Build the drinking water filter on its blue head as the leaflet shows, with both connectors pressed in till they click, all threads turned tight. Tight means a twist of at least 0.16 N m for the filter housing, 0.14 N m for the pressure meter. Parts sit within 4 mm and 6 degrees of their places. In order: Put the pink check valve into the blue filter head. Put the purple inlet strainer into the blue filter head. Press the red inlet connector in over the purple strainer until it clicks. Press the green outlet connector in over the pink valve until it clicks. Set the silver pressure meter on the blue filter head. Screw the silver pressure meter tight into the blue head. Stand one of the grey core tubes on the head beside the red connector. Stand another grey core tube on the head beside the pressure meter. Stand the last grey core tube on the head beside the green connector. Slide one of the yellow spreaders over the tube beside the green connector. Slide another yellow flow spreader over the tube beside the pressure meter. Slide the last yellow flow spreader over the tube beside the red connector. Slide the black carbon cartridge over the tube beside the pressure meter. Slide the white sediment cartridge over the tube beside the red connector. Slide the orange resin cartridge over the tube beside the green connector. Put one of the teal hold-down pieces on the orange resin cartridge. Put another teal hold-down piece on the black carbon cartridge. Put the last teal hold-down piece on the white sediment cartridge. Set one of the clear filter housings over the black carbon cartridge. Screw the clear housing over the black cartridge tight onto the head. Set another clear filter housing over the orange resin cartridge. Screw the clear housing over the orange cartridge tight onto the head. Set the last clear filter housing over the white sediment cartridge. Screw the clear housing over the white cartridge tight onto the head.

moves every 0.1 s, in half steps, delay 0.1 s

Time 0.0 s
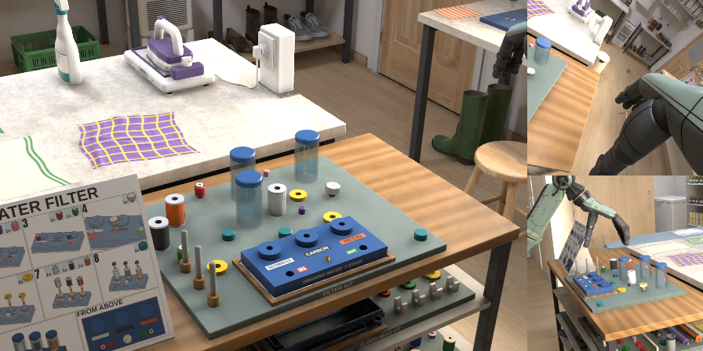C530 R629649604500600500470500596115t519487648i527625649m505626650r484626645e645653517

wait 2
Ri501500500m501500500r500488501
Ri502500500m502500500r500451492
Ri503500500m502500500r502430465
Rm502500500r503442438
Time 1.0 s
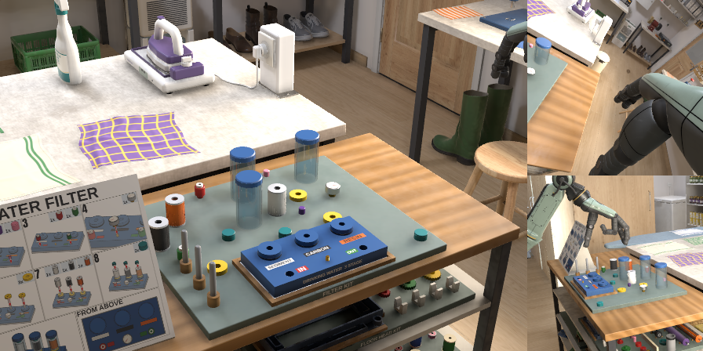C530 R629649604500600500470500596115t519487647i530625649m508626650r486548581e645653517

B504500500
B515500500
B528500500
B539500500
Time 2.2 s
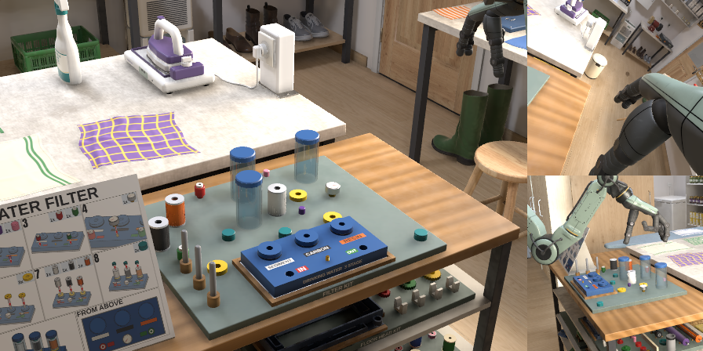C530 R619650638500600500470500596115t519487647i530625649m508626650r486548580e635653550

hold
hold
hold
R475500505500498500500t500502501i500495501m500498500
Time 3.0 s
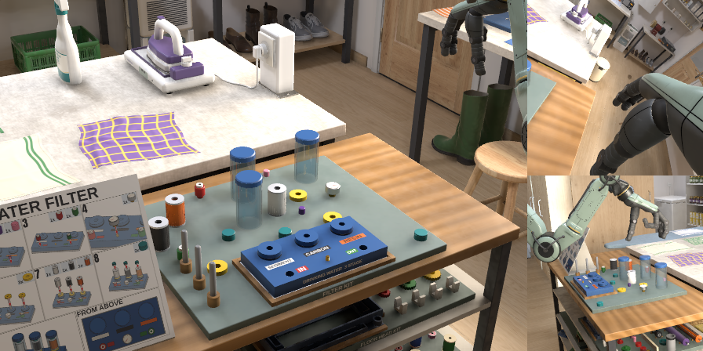C530 R603649639500600500467500594101t519494648i530613650m508616650r486548580e628652552

R392500513500494500500i500490500m500490500
R392498513500494500500t500504498i500490500m500489500
R392500508501492501500t500503498i500490500m500489500
R391500509501492501500t500506499i500490500m500489500
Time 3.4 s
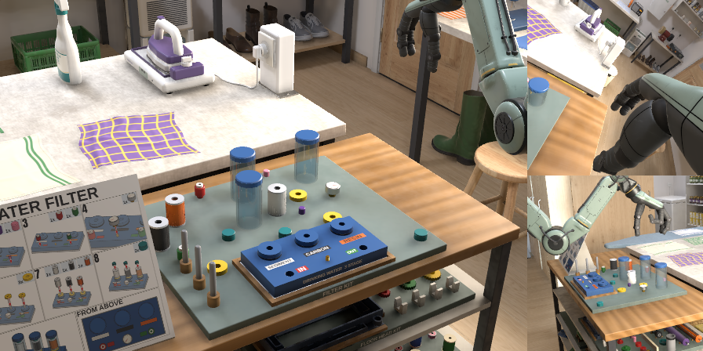C530 R579649641501600499462501593079t520503649i530600650m508603650r486548580e616648555

R391502509501494501500t500508500i500489500m500489500
R391504512501494501500t500510500i500489500m500489500
R391506512501492501500t500511500i500489500m500489500
R394510512501492501500t500511500m500490500
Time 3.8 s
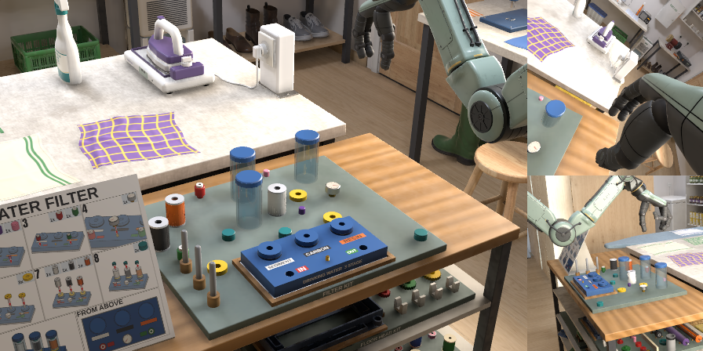C530 R555650644501600499457501590054t520515649i530586650m508588650r486548580e604642557

R395512511501494501500t500511500i500494500m500495500
R395518511501494501500t500511500i500496500m500495500
R395522511501492501500t500511500m500496500
R397530512501492501500t500504499i500496499m500497499r500500499
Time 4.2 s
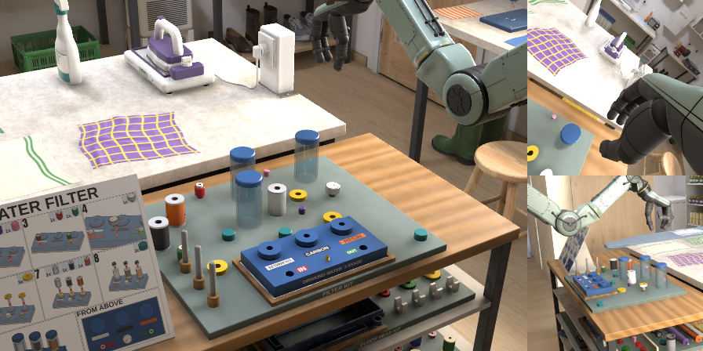C530 R531654646501600499452502588033t520528649i530579650m508581650r486548580e593634559

R401538511503494503500t501518495i499489497m500489496r500500497
R411548509503494503500t500501500i501500500m500499500r500500499
R419556509t500500501i500501500m500501500
R435566508501496501500t501512497i500496499m500495499r500501499
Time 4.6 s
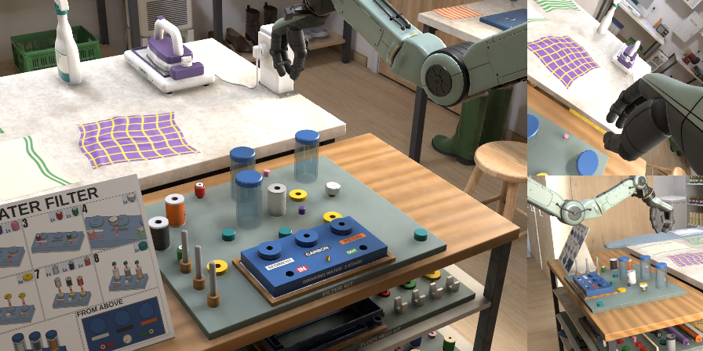C530 R511664648501600499449501586023t520535648i531576649m508577649r487548579e583624560

R450574507t500498501i500503501m500502501r500500501
R466578505503498503500t499496501
R483576503
R497566503
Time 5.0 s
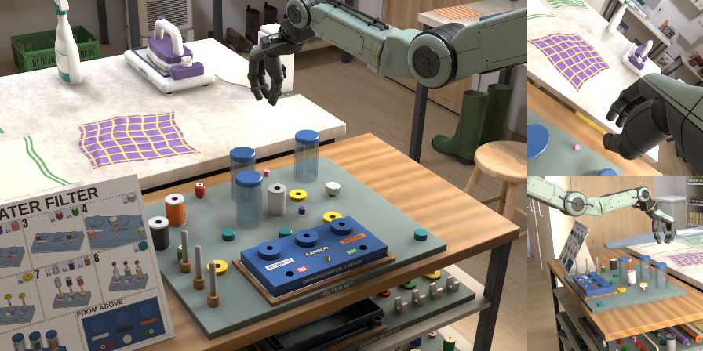C530 R502680648501600499447501585025t520535648i531578650m508578650r487548580e578618561

R503548503
R503528503
hold
R501502501
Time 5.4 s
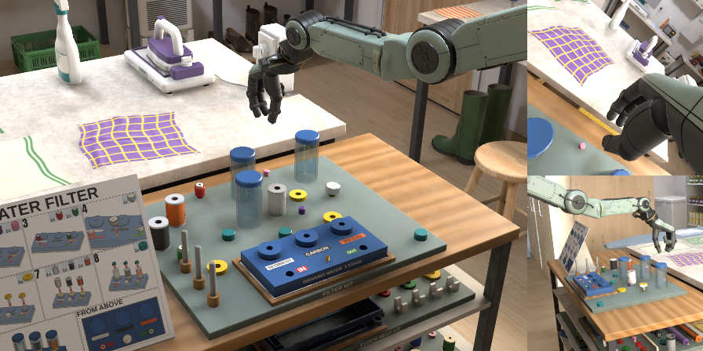C530 R502687649500600500447500585026t519534648i531579650m508579650r487548580e578617562

hold
hold
R501502501
R501514501e500512500
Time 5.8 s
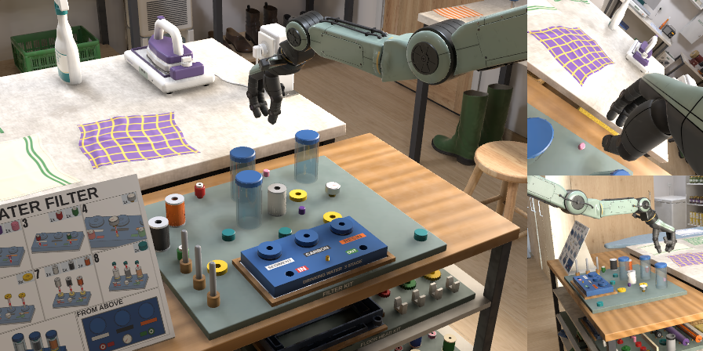C530 R502688649500600500447500585026t519534648i531579650m508579650r487548580e578617562

R500528500e500530500
R501542499e500540500
R500550500e497534503
R500546500e497532503
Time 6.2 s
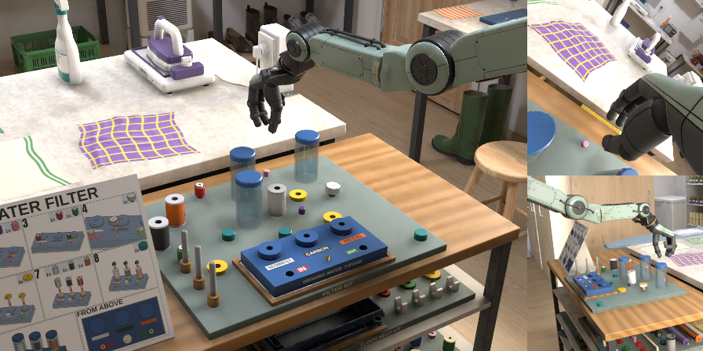C530 R502697649500600500447500585026t519534648i531579650m508579650r487548580e578624562

R500536500e500536500
R500534500e500536500
R500536500e500536500
R500536500e500538500
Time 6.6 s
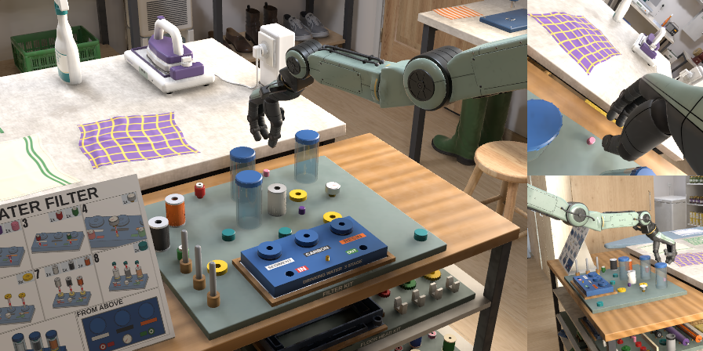C530 R502705649500600500447500585026t519534648i531579650m508579650r487548580e578632562

R500536500e500538500
R500536500e500538500
R500536500e500540500
R500536500e500542500
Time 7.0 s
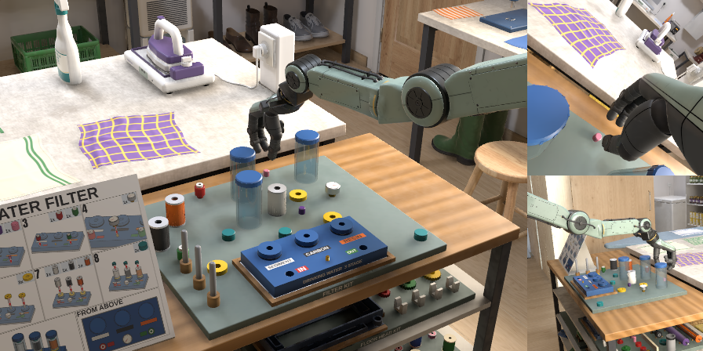C530 R502713649500600500447500585026t519534648i531579650m508579650r487548580e578640562

R500530500e501546499
R500518500e501536499
hold
hold
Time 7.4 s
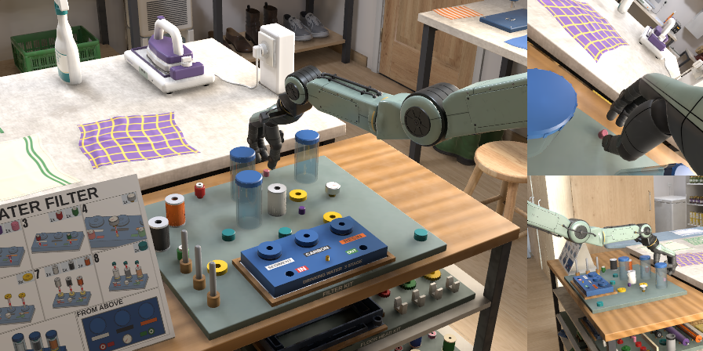C530 R502718649500600500447500585026t519534648i531579650m508579650r487548580e578648562

hold
hold
hold
R501514499
R501526496t500501500i500497500m500499500
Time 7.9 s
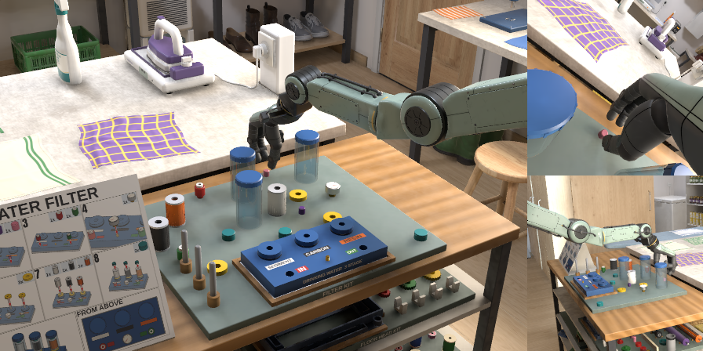C530 R502718649500600500447500585026t519534648i531579650m508579650r487548580e578647562

R501528496t500502500i500498500
R500522497t501506499i500496499m500497499r500500498
R501516499t500502500i500497500m500498500r500501500
R500508500t500503500i500496500m500496500r500500501
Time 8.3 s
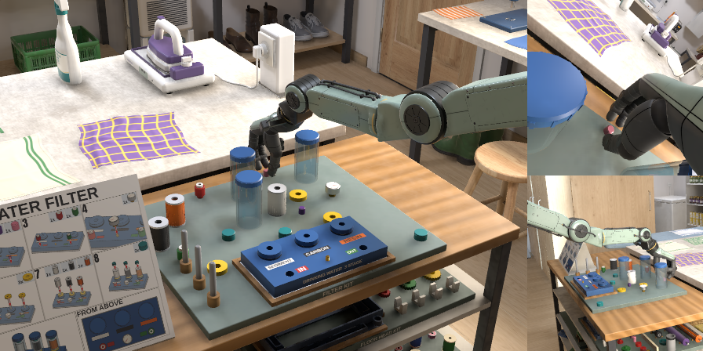C530 R502723648500600500447500585020t520537648i531575650m508577649r487548579e578646562

Rm500496501r500500501
R500500500t500503501
Rt500502500i500498500m500499500
Rt500499500m500498500
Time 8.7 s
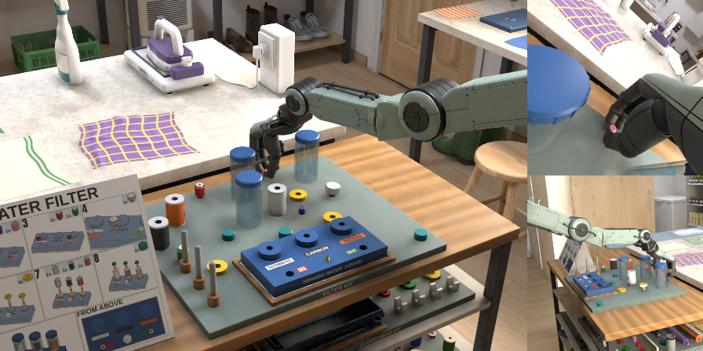C530 R502724648500600500447500585014t520539649i531572650m508573650r487548580e577646562

Rt500502500i500495500m500495500
Rt499504500i500495500m500495500
Ri500494500m500494500
Rt499500500i500499500m500494500
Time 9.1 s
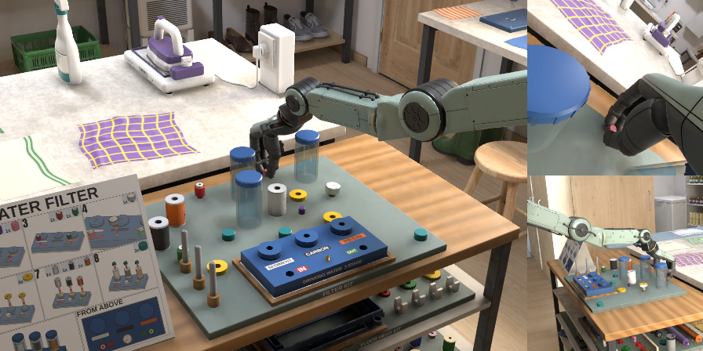C530 R502724648500600500447500585008t519541649i531568650m508568650r487548580e577646562

Rt501503499i500498499m500498499
Rt501508498i499497499m500498498r500500498
Rt501510498i499497499r500500496
Rt501508498
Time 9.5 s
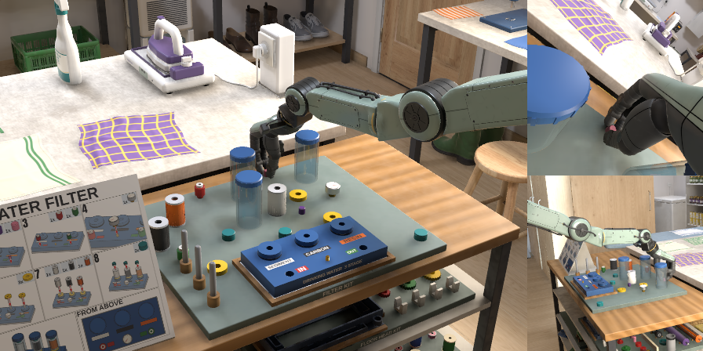C530 R502724648500600500447500585006t520542649i531567650m508567650r487548579e577646562

Rt500508498i499495498m500496498r500500496
Rr500500497
Rr500500497
Rr500501497
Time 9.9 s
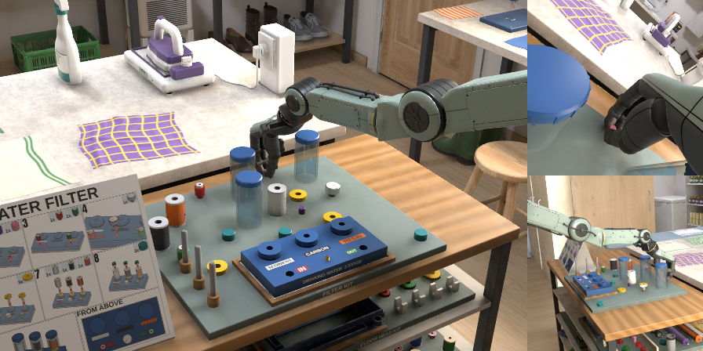C530 R502724648500600500447500585006t519542649i531567650m508567650r487549574e577646562

R500486500t501509498r500501497
R500462500t501509497m500495498r500501497
R504446496r500501497
R509444486500498500500i499495498
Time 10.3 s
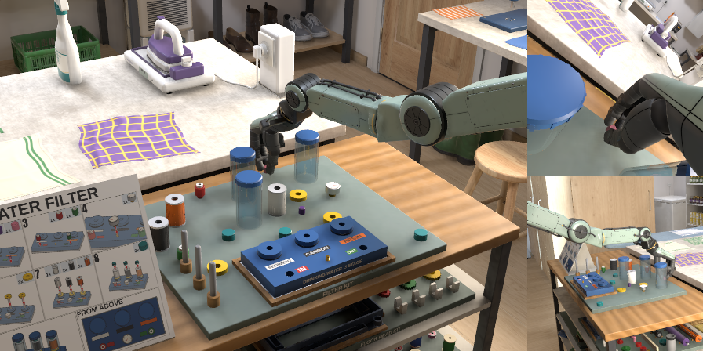C530 R502720648500600500447500585005t520543649i531567650m508567650r487550570e578648561

R511448480500496500500t501510497i499494498m499494497r500501498
R513452476500494500500r500502499
R520464463499494499500
R527478451499492499500t501511497m500495498
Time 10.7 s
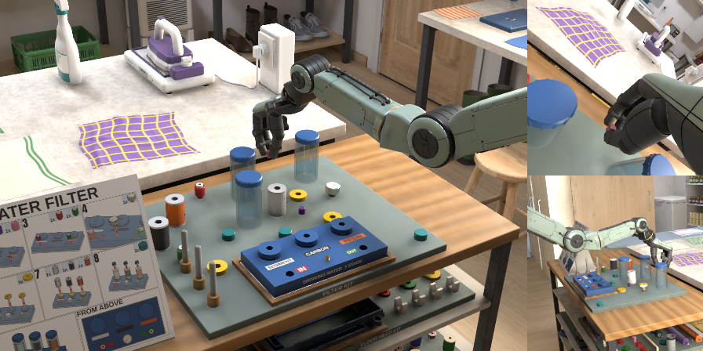C530 R505707643500600501444499583005t520543649i531566650m508567650r486552568e583660555

R531484444499490499500
R536488437499488499500
R542494425497486500500
R547500417497486500500
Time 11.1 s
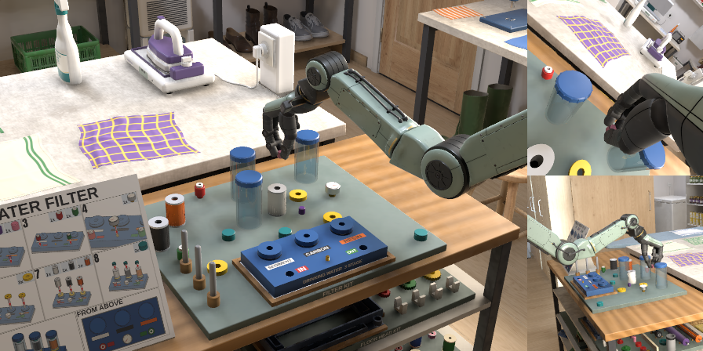C530 R512703630500600501438499578005t520543649i531566650m508567650r487552568e591673546

R552502410499484499500
R553502403499482499500
R553502400497482497500
R554504401497484497500
